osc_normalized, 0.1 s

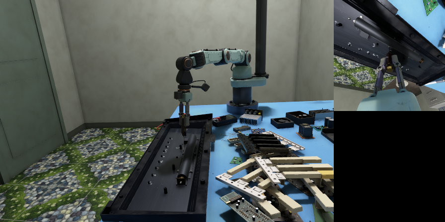R 528 -249 130, 13 -6 -99, 67 74 4, 14. Camera 1275 -125 391, -93 -23 -28, -21 97 -10

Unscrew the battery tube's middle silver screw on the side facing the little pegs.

[0.002, 0.002, 0.001, 0.046, -0.025, -0.359, 1.00]
